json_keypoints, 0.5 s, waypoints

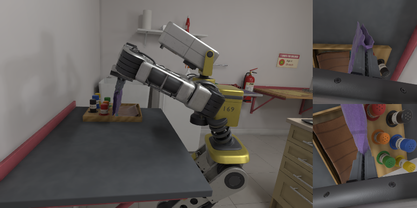R 486 -193 186, 24 19 -95, 95 18 27, 2. L 449 2 187, 26 5 -96, 95 18 27, 3. Base. Camera 180 867 363, 8 -97 -25, -99 -10 6
{"right": {"points": [456.9, -215.5, 300.1, 475.0, -195.1, 182.7, 496.2, -191.1, 188.8]}, "left": {"points": [417.3, -4.8, 302.5, 459.8, 3.6, 190.0, 438.3, -0.4, 183.9]}, "base": [0.0, 0.0, 0.000]}

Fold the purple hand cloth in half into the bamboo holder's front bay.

{"right": {"points": [482.9, -288.9, 295.4, 505.8, -266.4, 179.2, 528.0, -261.3, 187.0]}, "left": {"points": [432.4, -80.7, 297.0, 482.6, -68.9, 187.9, 459.8, -74.2, 179.7]}}
